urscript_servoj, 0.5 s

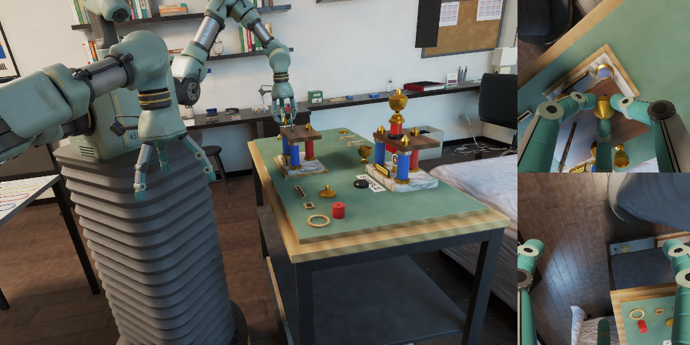R joints 96 38 -74 130 -119 127 139, 354 -147 233, 0 0 -100, 0 100 0, 142, tips 0 -82 147, 71 41 147, -71 41 147. L joints -6 144 -44 120 -47 40 93, 257 528 196, 0 0 -100, -57 82 0, 21, tips 0 18 146, 15 -9 147, -18 -10 146. Torso joints 384. Base. Camera 845 -537 463, -53 76 -37, 84 53 -10
servoj([1.6699, 0.6674, -1.2938, 2.2737, -2.0754, 2.2161, 2.4324]) # right
rq_move(0) # right
set_thumb([0.000, -0.082, 0.147]) # right
set_index([0.071, 0.041, 0.147]) # right
set_middle([-0.071, 0.041, 0.147]) # right
servoj([-0.1109, 2.5186, -0.7738, 2.0911, -0.8157, 0.6997, 1.6307]) # left
rq_move(218) # left
set_thumb([0.000, 0.018, 0.146]) # left
set_index([0.015, -0.009, 0.147]) # left
set_middle([-0.018, -0.010, 0.146]) # left
set_torso([0.384])
set_base([0.000, 0.000, 0.0000])

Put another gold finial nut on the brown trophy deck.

servoj([-0.0877, 2.4749, -0.7665, 2.0923, -0.9082, 0.7129, 1.7016]) # left
rq_move(245) # left
set_thumb([0.000, 0.010, 0.143]) # left
set_index([0.005, -0.003, 0.141]) # left
set_middle([-0.008, -0.005, 0.141]) # left
set_base([0.000, 0.000, 0.0002])
